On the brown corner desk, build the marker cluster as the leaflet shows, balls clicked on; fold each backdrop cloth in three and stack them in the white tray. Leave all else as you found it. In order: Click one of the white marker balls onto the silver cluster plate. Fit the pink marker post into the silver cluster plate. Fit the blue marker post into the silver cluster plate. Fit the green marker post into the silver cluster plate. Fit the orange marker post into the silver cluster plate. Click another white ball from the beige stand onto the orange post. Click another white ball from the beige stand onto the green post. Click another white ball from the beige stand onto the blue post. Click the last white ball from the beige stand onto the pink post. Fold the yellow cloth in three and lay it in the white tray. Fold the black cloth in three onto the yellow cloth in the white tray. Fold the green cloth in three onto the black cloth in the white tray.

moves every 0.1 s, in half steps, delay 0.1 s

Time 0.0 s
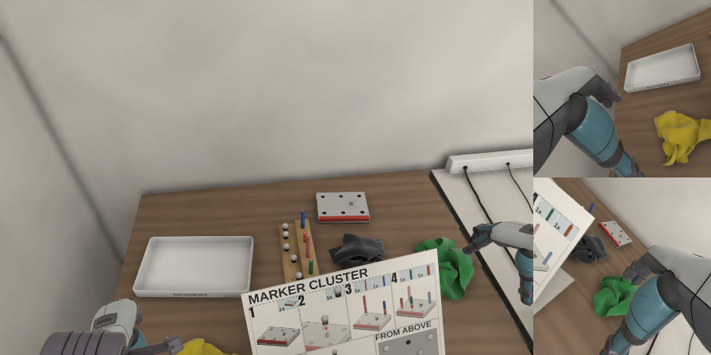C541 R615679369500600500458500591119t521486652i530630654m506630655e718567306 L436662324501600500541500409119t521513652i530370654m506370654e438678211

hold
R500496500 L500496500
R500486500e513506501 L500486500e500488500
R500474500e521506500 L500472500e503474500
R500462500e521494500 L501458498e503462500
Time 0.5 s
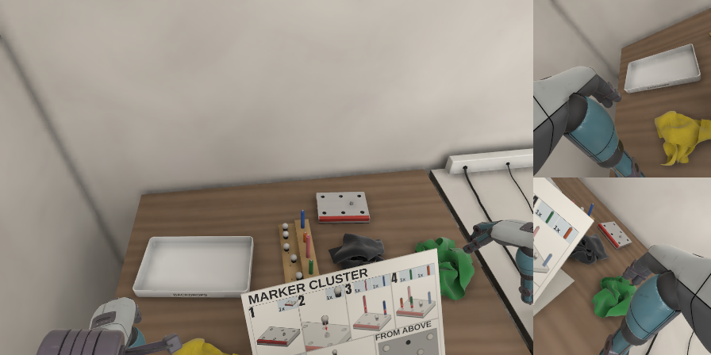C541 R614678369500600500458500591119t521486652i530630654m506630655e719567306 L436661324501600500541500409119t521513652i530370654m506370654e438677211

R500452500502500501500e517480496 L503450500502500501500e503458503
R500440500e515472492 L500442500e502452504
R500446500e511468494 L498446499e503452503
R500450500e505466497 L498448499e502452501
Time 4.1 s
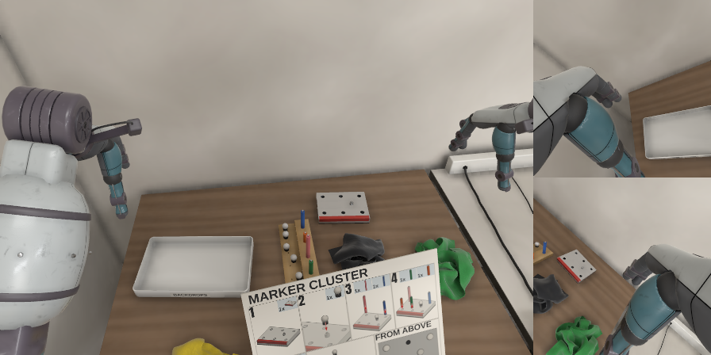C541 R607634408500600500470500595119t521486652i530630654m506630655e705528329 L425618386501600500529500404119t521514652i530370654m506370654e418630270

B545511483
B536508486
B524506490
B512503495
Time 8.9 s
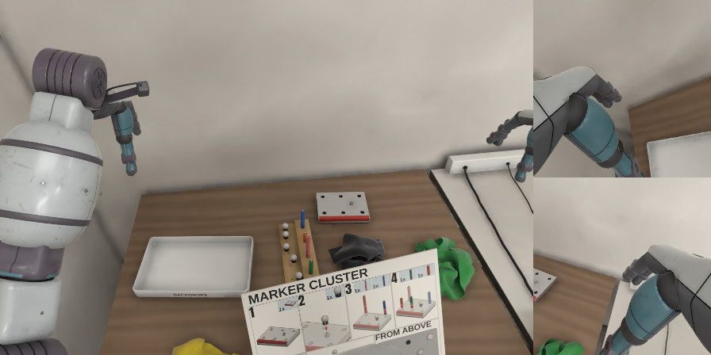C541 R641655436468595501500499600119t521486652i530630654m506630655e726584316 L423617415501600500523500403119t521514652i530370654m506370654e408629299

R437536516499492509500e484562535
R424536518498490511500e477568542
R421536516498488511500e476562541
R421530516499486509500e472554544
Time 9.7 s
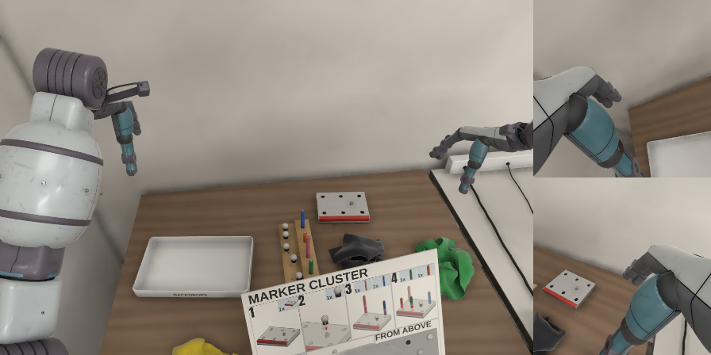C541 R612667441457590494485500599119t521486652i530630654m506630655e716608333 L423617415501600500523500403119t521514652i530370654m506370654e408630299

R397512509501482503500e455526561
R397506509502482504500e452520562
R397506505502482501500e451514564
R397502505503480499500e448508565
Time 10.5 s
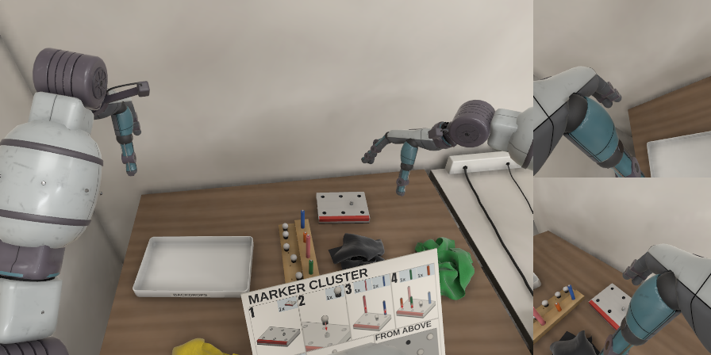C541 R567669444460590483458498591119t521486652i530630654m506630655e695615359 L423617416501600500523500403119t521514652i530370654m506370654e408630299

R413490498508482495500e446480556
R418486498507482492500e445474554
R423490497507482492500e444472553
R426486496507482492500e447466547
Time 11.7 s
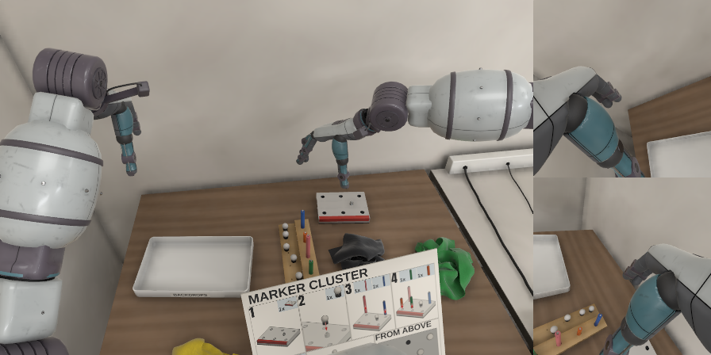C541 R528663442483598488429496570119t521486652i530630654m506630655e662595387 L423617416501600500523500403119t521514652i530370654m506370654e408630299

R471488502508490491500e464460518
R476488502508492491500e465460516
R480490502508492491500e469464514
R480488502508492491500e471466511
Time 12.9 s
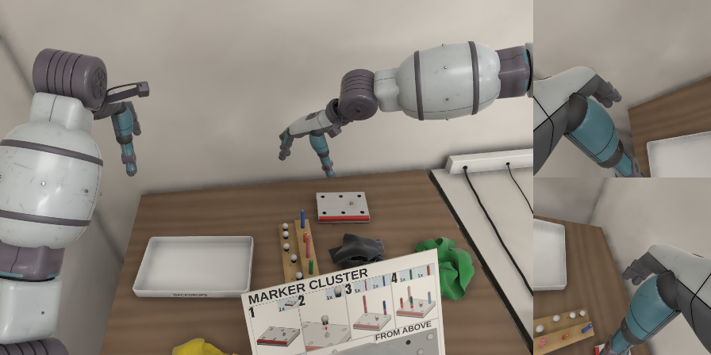C541 R518657444499600499420499560119t521486652i530630654m506630655e646576394 L423617416501600500523500403119t521514652i530370654m506370654e408630299

hold
hold
hold
hold
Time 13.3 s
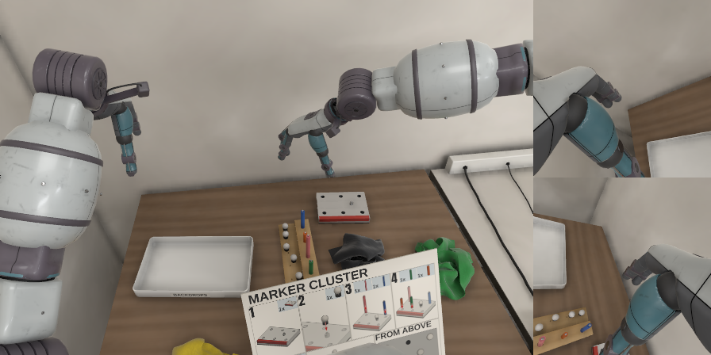C541 R517657444500600500419500559119t521486652i530630654m506630655e645575394 L423618416501600500523500403119t521514652i530370654m506370654e408630300

hold
R497506501t500501500i500499500m500498500
R495510501t500505501i500497501
R493518500t500501500m500499500
R492520502t500502501i500496501m500496500
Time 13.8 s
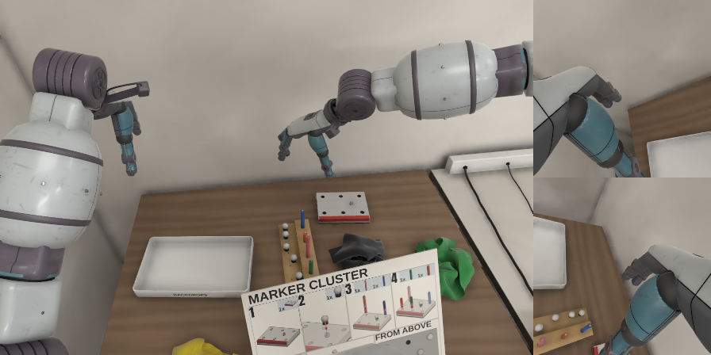C541 R517658444500600500419500559119t521488652i530628654m506629654e644575395 L423617415501600500523500403119t521514652i530370654m506370654e408630299

R490524501t500504501i500495500m500495500
R490524501t500506501i500496500m500495500
R490524501t500506500i500496499m500495500
R490524501t500503500i500498500m500498500
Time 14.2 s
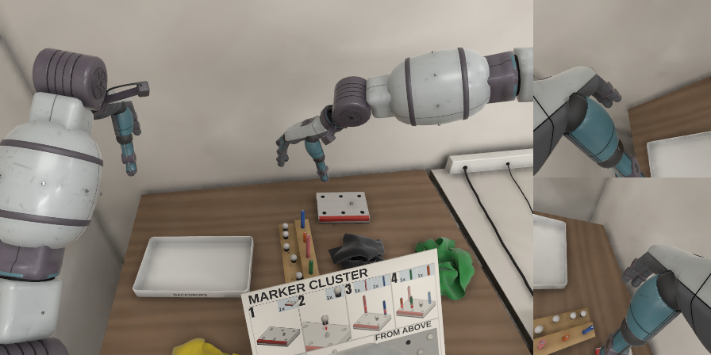C541 R515662445500600500419500559111t522492653i530622655m506625654e642578395 L423617416501600500523500403119t521514652i530370654m506370654e408630300

R490524501t500512501i500491501m500495500e487508502
R493524500t500501500i500497500m500497500e487506502
R492522502t500503500i500496500m500495500
R491526499t500501499i500498499m500495500
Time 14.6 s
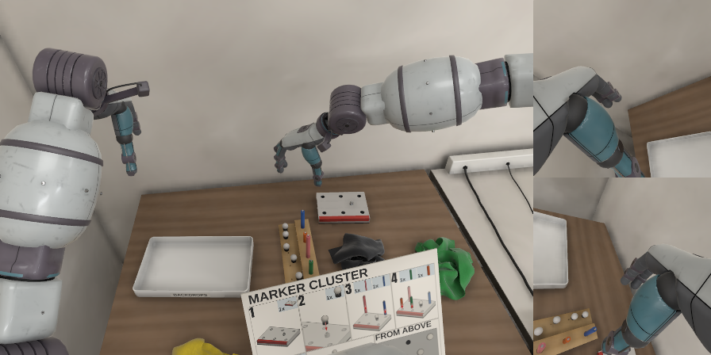C541 R513667445500600500419500559095t522502654i530615655m506619654e639580396 L423617416501600500523500403119t521514652i530370654m506370654e408630299

R490524501i500496500m500495500
R489522503t500503500i500495500m500495500
R490524501t500505500i500495500m500495500
R490524501i500495500m500495500
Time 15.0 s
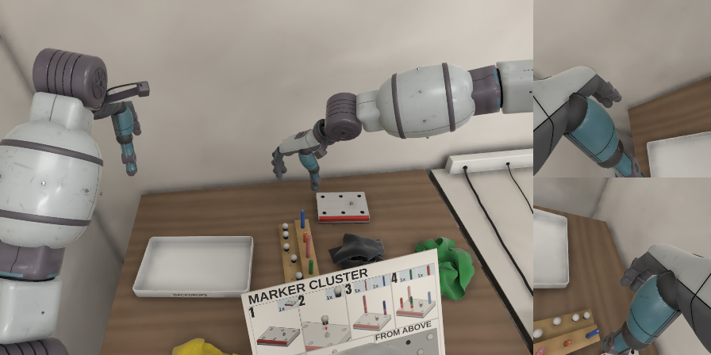C541 R511672445500600500419500559090t522503653i530612655m506614654e637583396 L423617416501600500523500403119t521514652i530370654m506370654e408630299

R490522501t500504500i500495500m500495500
R490522501t500504500i500495500m500495500
R490524501t500504500i500495500m500495500e486510504
R490524501t500505500i500495500m500495500e486508504
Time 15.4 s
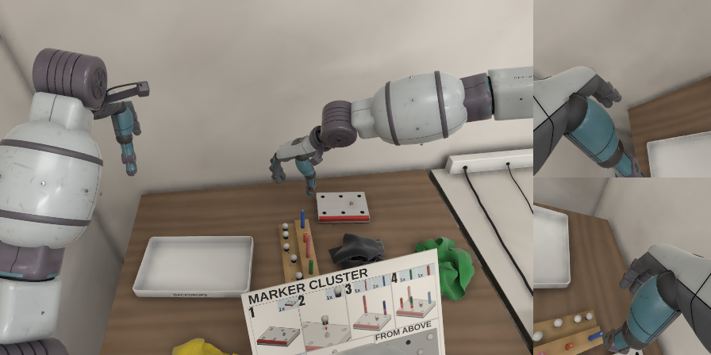C541 R509677445500600500420500559077t522508653i530605655m506607654e634586397 L423617415501600500523500403119t521514652i530370654m506370654e408630299

R490522501i500495500m500495500
R492522502t500505500i500495500m500495500
R492524502i500495500m500495500
R490524501t500505500i500495500m500495500
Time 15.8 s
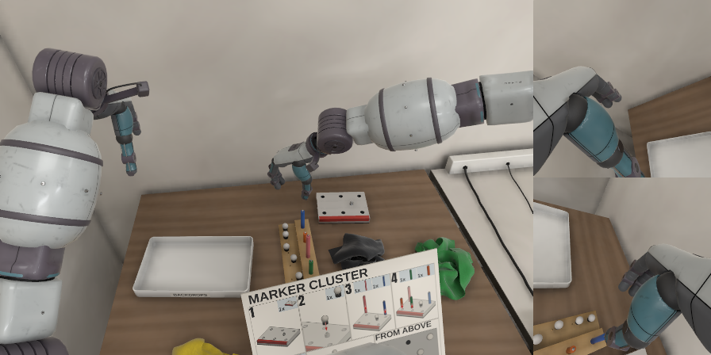C541 R507682446500600500420500559065t522513653i530598655m506601654e631589397 L423617416501600500523500403119t521514652i530370654m506370654e408630300

R490524501i500495500m500495500
R490524501t500505500i500495500m500495500
R491524499t500507500i500495500m500495500
R490522501i500495500m500495500
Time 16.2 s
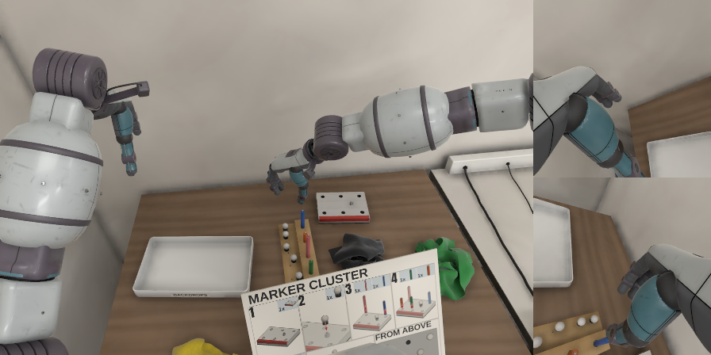C541 R505687446500600500420500559054t522519653i529592655m506594654e628592398 L423617416501600500523500403119t521514652i530370654m506370654e408630299

R490522501t500507500i500495500m500495500e486510501
R490524501i500495500m500495500e484510500
R490524501t500504500i500495500m500495500e486512501
R492524502t499504500i500496500m500495500e487514499
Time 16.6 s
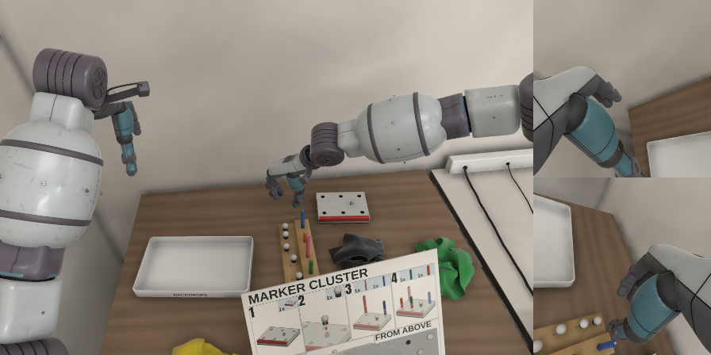C541 R503692446500600500420500559040t522526653i529586655m506588654e625595398 L423617416501600500523500403119t521514652i530370654m506370654e408630299

R493520500t499505500m500495500
R493510500t500505500
R496508500t500502500i500498500m500499500
R500506500t501508498i500494499m500497499
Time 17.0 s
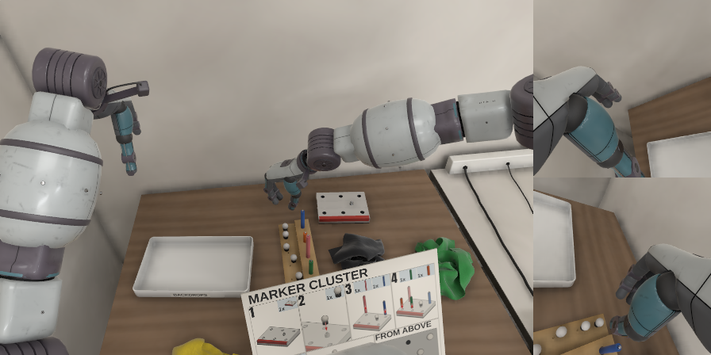C541 R501696447500600500420500559030t521532653i529582655m506582654e623597398 L423617416501600500523500403119t521514652i530370654m506370654e408630299

Rt500502500i501500500m499500500
Rt500501500
hold
R500508500i500501500
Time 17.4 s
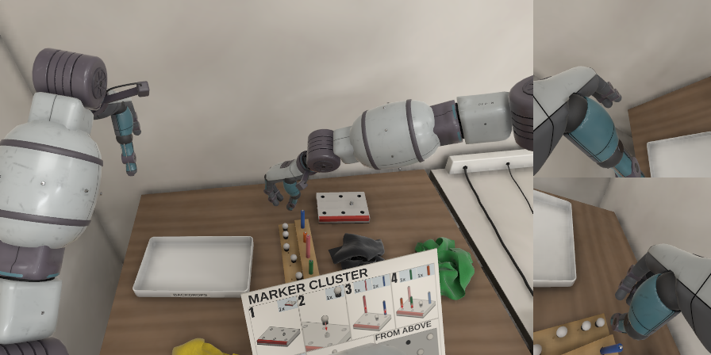C541 R501696447500600500420500559025t522535653i530580654m505581654e623598398 L423617416501600500523500403119t521514652i530370654m506370654e408630299

R500518500
R500530500
R500536500
R500540500
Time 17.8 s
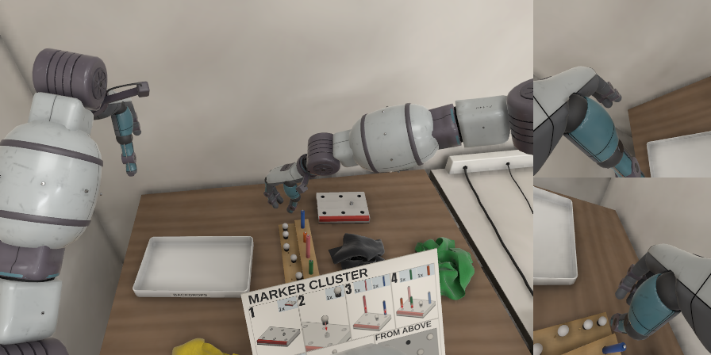C541 R501699446500600500420500559026t522535653i530581655m505581654e622600397 L423617415501600500523500403119t521514652i530370654m506370654e408630299

R500540500e489520498
R500540500
R500540500
R500542500
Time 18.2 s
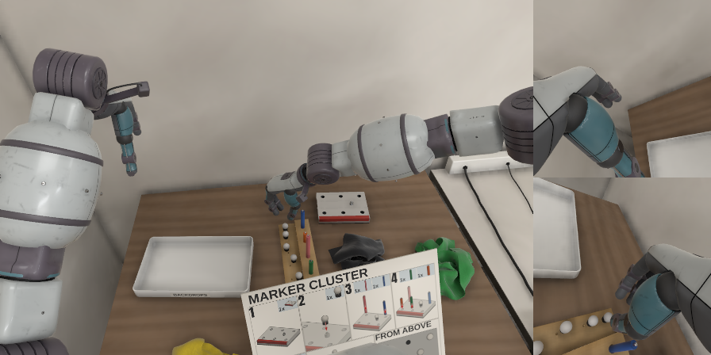C541 R501708447500600500420500559026t522535653i530581654m505581654e620604397 L423617416501600500523500403119t521514652i530370654m506370654e408630299

R499540502
R500538500
R500540500e489520496
R500532500
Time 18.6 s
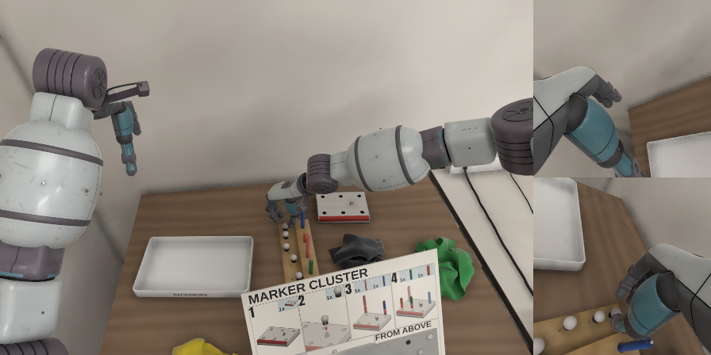C541 R501715447500600500420500559026t522535653i530581654m505581654e618610396 L423617416501600500523500403119t521514652i530370654m506370654e408630299

R500524500
hold
hold
hold
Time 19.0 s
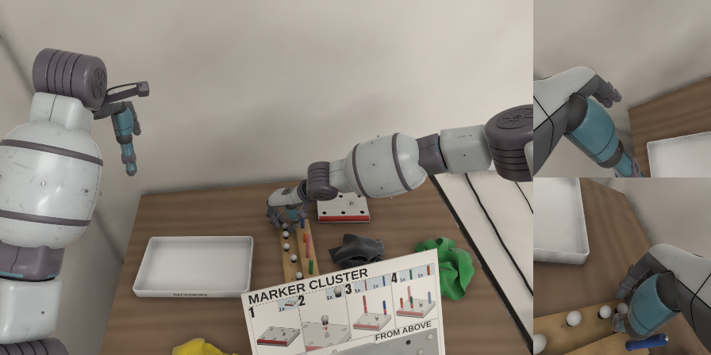C541 R501722447500600500420500560026t522535653i530581654m505581654e617613395 L423617416501600500523500403119t521514652i530370654m506370654e408630299

hold
Rt500501500i500499500m501498500
Rm501499500
Rt500504499i500498499
Rt500501500i500499500m500499500
Rm499500500
Rt500503500i500498500m500499500
Rt501510498i500494499m500497499
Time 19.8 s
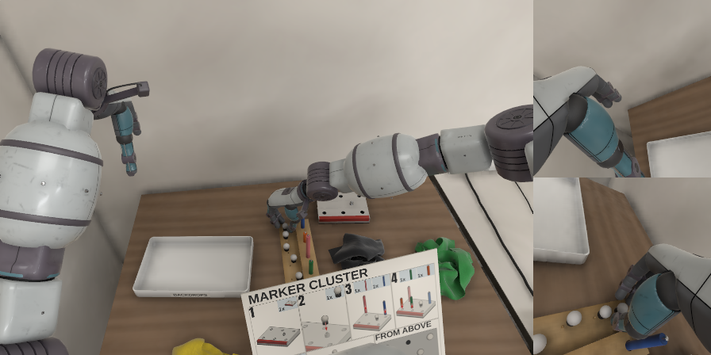C541 R501721447500600500420500559022t522537653i530580654m506580654e617613395 L423617415501600500523500403119t521514652i530370654m506370654e408630299

Rt500501500i500498500m500498500
Rt500501500i500499500
Rt500505499i500497499m500498499
Rm500497499
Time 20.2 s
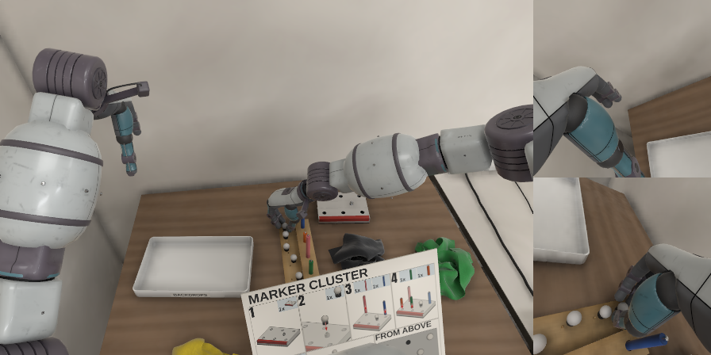C541 R501721447500600500420500559015t522541652i530576654m506578654e617613395 L423617416501600500523500403119t521514652i530370654m506370654e408630299

Rt499497501i500501501m500499501
Rt499496501i500503501m500502501
Rt500502500i499500500m500501500
Rt501510498i499494499m500497499
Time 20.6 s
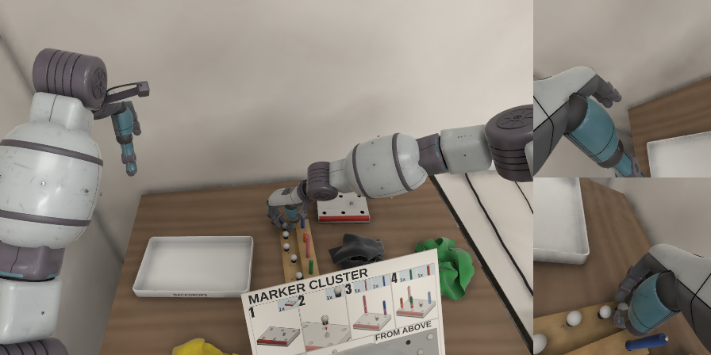C541 R501721447500600500420500560015t522541653i530576654m506577654e617613395 L423617415501600500523500403119t521514652i530370654m506370654e408630299

Rt501513496i500492497m500495498
Rt500508497i500494498m500497499
Rt500506498
Ri500496499m500497499
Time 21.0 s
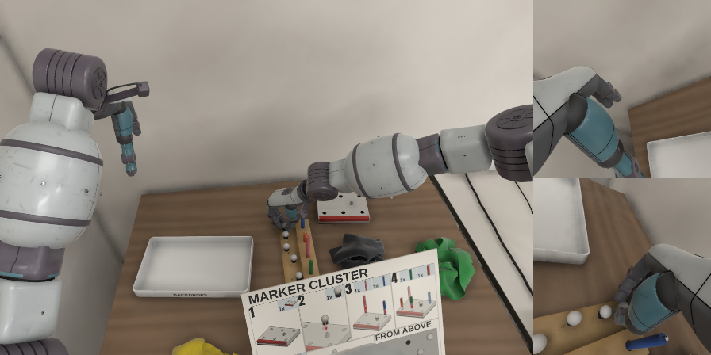C541 R501721447500600500420500560008t522546652i530573653m506576654e617613395 L423617415501600500523500403119t521514652i530370654m506370654e408630299

hold
Rt501507498
hold
Rm501497499
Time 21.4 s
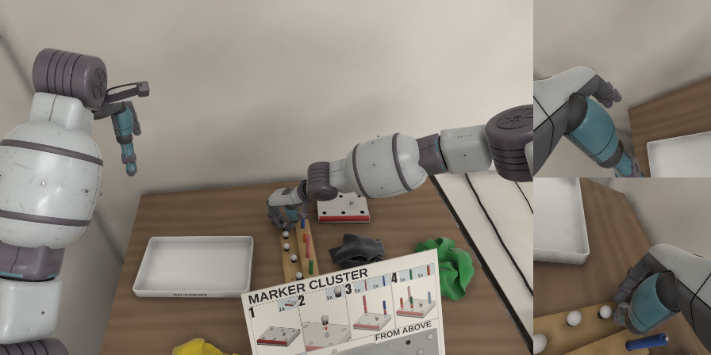C541 R501721447500600500420500560008t522545652i530573653m505575654e617613395 L423617415501600500523500403119t521514652i530370654m506370654e408630299

hold
Rt501508498
Ri499495499 L502502501
Rm500496499 L504514505503506499500
Rt501509498 L511528509505512499500
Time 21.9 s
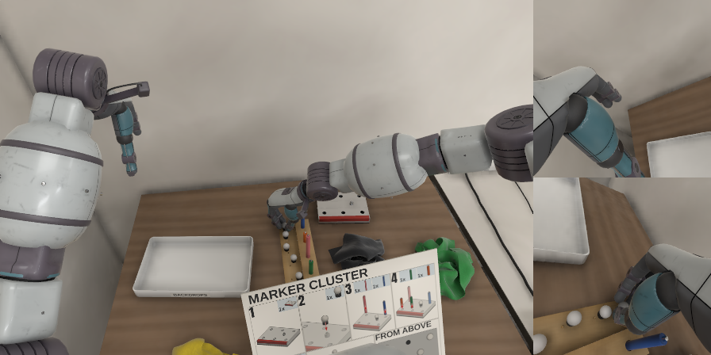C541 R501721447500600500420500559008t522546652i530573654m506576654e617613395 L423618416501600500523500403119t521514652i530370654m506370654e408630299

Rt501509497 L515548514509520496500
Rt501510497i500494498 L521560519510526494500
L523568520510528494500
L525566521512528495500
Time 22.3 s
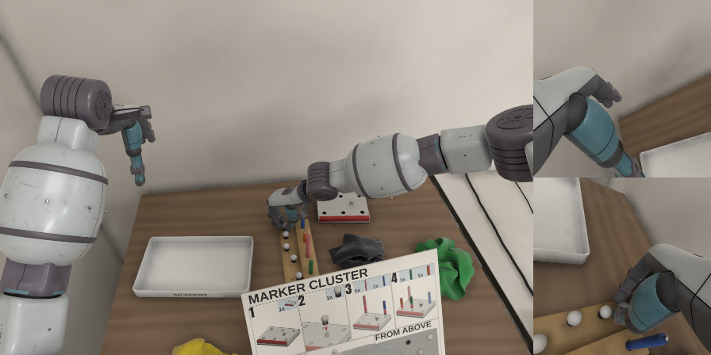C541 R501721447500600500420500560008t522546652i530573654m506575654e617613395 L427628419504600506508506400119t521514652i530370654m506370654e409636296

Rm500496498 L525568521512528495500
R500502500 L525568521513528494500
Rt501511497i499493498m501495498 L524568523513528494500
L522568522513528494500
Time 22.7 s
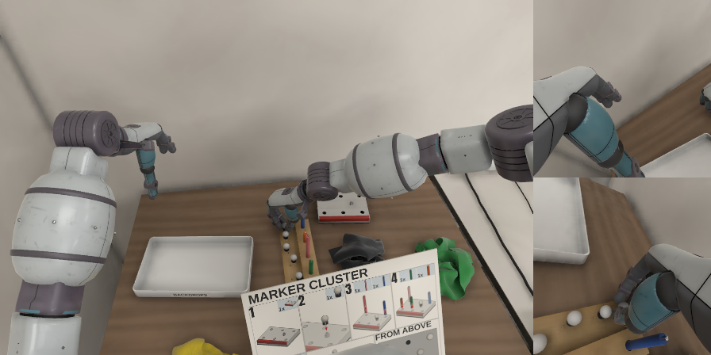C541 R501721447500600500420500559008t522546652i530573654m505575654e617613395 L432641424509599513488514402119t521514652i530370654m506370654e413644292

L524568523512528495500
L525568521512528495500
L523568520512526495500
L522568522513526494500
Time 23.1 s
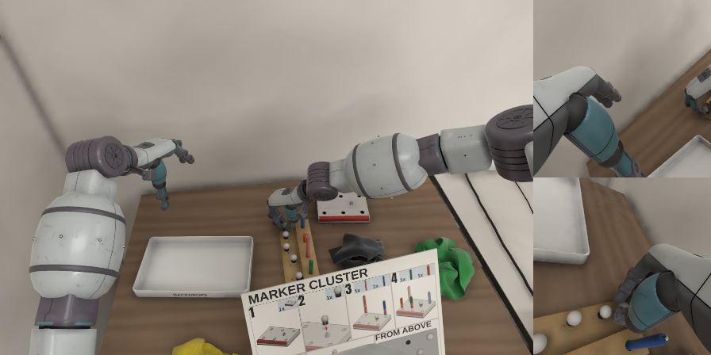C541 R501721447500600500420500560008t522546653i529573654m506575654e617613395 L437654428515597518471522407119t521514652i530370654m506370654e417651291

L524568523513528494500
L524568523512528495500
L524568523512528495500
L524568523510528494500
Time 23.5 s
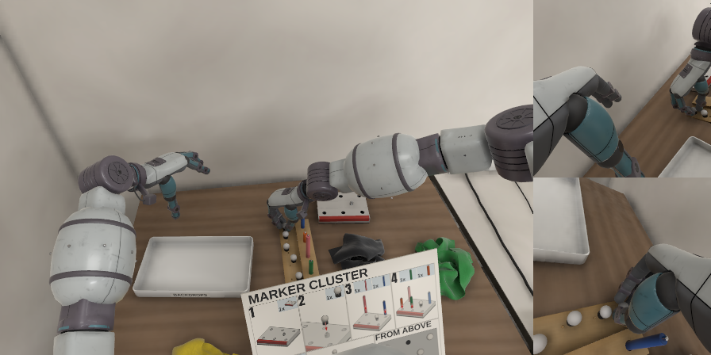C541 R501721447500600500420500560008t522545653i529573654m506575654e617613395 L442669433524594524453533418119t521514652i530370654m506370654e423657293

L522568522510528494500
L522566522512528495500
L524568523512528495500
L523566525512528495500
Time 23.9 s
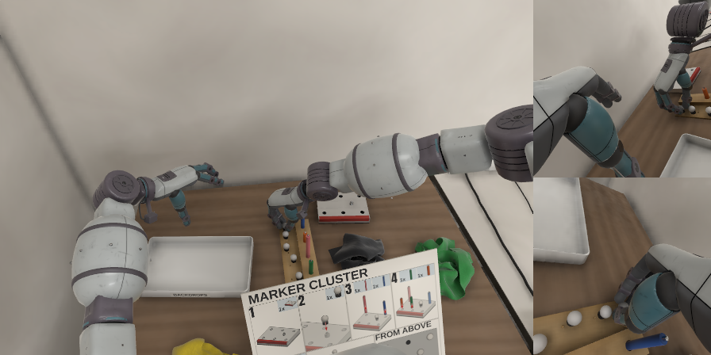C541 R501721447500600500420500560008t522545653i529572654m506575654e617613395 L447681437531591526440540431119t521514652i530370654m506370654e430662300

L524568523511528497500
L522566522511526497500
L519554518508522498500
L514538515505516499500
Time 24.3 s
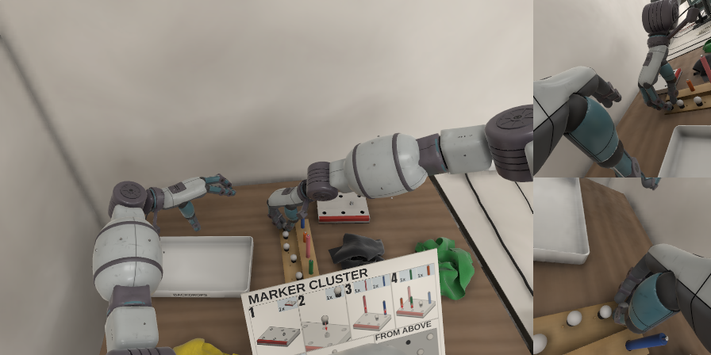C541 R501721447500600500420500560008t522545653i529572654m506575654e617613395 L453696443541587527429549450119t521514652i530370654m506370654e439662310

L507520509503508499500
hold
hold
hold
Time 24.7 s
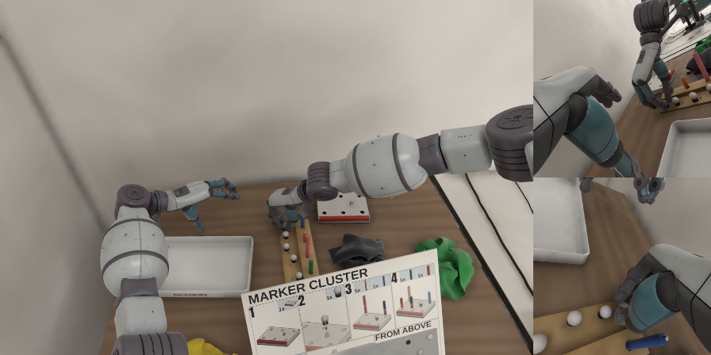C541 R501721447500600500420500559008t522545653i529572654m506575654e617613395 L454700444543586527427551455119t521514652i530370654m506370654e442661316

R499498502
R499494502
R500490500
R500488500
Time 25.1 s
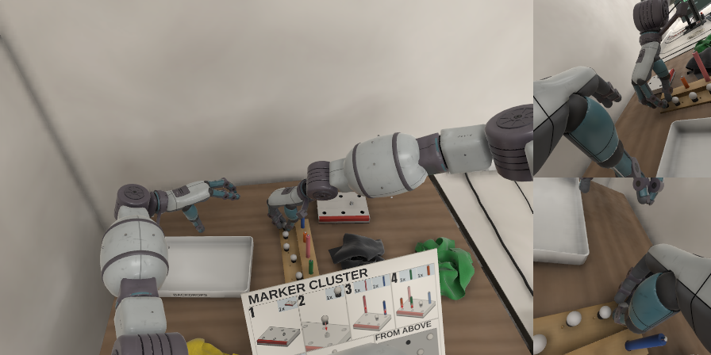C541 R501721447500600500420500560008t522545653i529573654m506575654e617613395 L454700444543586526426550454119t521514652i530370654m506370654e442661316

R500490500
R500490500
R500480500
R499468502
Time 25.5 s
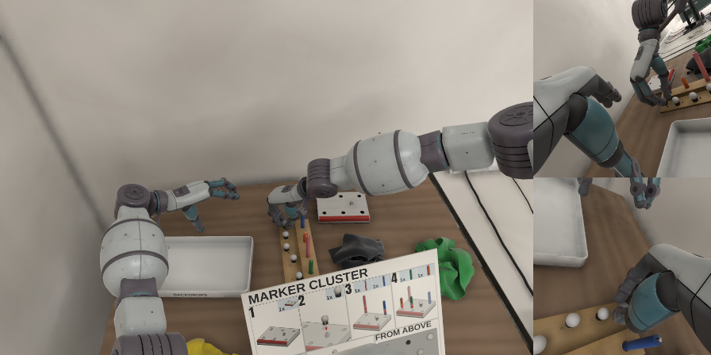C541 R501718447500600500420500559008t522546653i529573654m506575654e618612396 L454700444543586526426550454119t521514652i530370654m506370654e442661316

R499450502e510466506
R500438500e514456508
R500430500e517454507
R501432498e515458506
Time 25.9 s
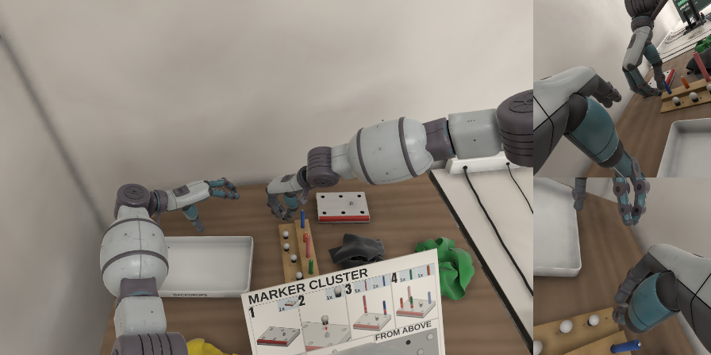C541 R501707447500600500420500559008t522546653i529573654m506575654e620605397 L454700444543586527426550455119t521514652i530370654m506370654e442661316

R505434503e516460505
R512442507e520462502
R528462512499504502500e531476499
R542478520501510503500e541490497
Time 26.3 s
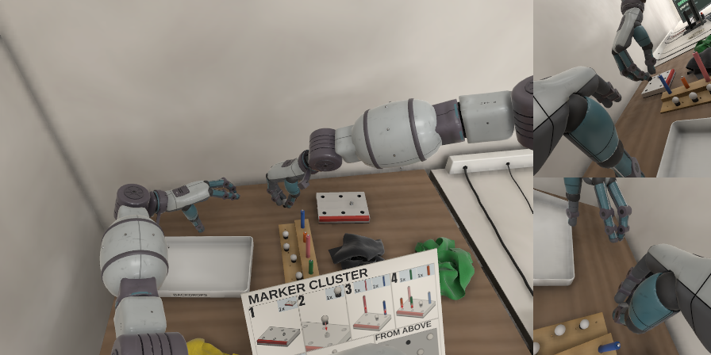C541 R503695447500600500420500560008t522546653i529573654m506575654e624597398 L454700444543586526427550454119t521514652i530370654m506370654e442661316

R556492526502512504500e551500493
R562498529504512505500e554504490
R565500531503512506500e555506489
R564504529501512505500e553508489
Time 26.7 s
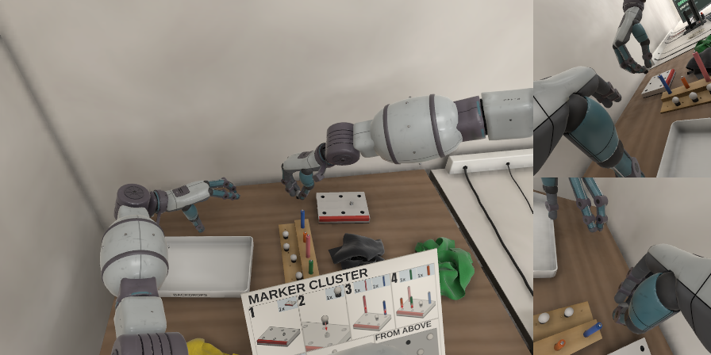C541 R513693452497600502424496565008t522546653i529573654m506575654e634596396 L454700444543586526426550454119t521514652i530370654m506370654e442661316

R563504530502512504500e549508487
R563502530502512504500e548508486
R563504528502512504500e549506484
R566510522502510504500e546506485
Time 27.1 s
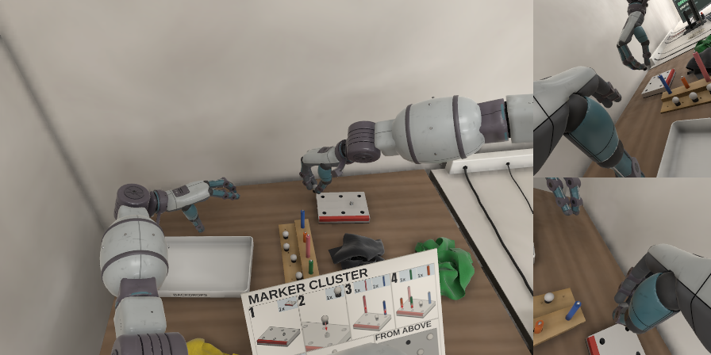C541 R527693459494600504431492572008t522546653i529573654m506575654e644598394 L454700444543586527426550455119t521514652i530370654m506370654e442661316

R564518517
R567516516
R565522512
R565524512
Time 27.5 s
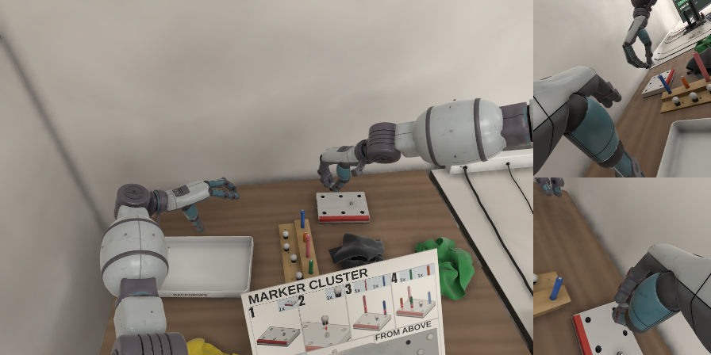C541 R541696463493600506434491574008t522546653i529573654m506575654e654599390 L454700444543586526426550454119t521514652i530370654m506370654e442661316

R563524511e531498486
R560526512e528498488
R548536510e517508491
R532548505e506520494
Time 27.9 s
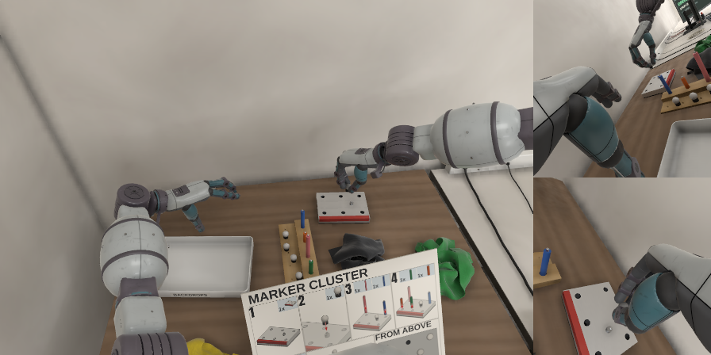C541 R554702466493600506434491574008t522546653i529573654m506575654e660599387 L454700444543586527426550455119t521514652i530370654m506370654e442661316

R514544504
R503536502
R501524498
hold
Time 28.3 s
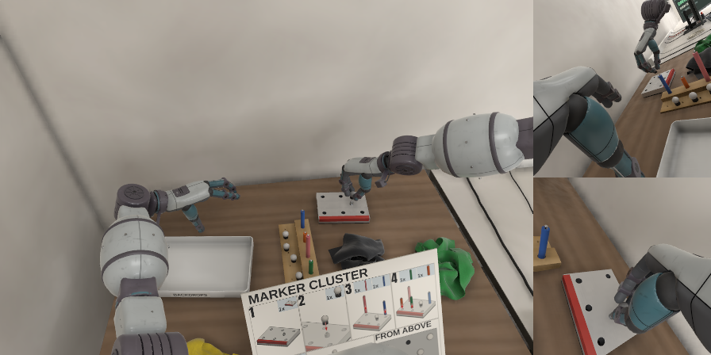C541 R556711466493600505434491574008t522546653i529573654m506575654e660603387 L454700444543587526426550454119t521514652i530370654m506370654e442661316

R500498500
hold
hold
hold
